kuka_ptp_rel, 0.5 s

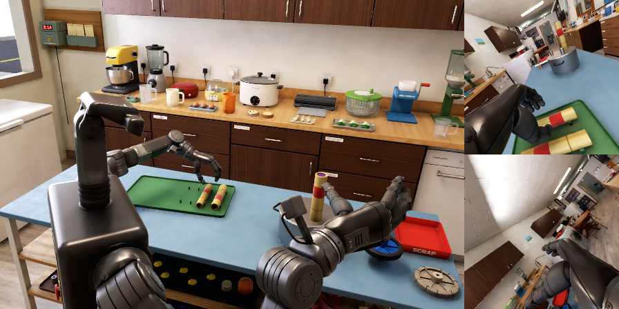R joints 31 58 35 128 -114 61 -81, 397 -367 524, 67 73 12, 70 -68 23, 96, tips 15 -12 123, 21 106 124, 4 106 125, -13 107 122, -28 104 102. L joints 53 68 -40 56 126 -71 -59, 514 502 105, 13 -37 -92, -79 52 -32, 40, tips 15 -19 124, 21 -74 125, 4 -75 125, -12 -75 122, -27 -78 110. Torso joints 286. Base. Camera -71 -755 821, 44 81 -40, 88 -47 3

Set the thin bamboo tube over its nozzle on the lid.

L: PTP_REL {A1 -0.87, A2 -0.01, A3 1.28, A4 -6.19, A5 -2.91, A6 -1.43, A7 -12.38}
L: GRIP(40.1)
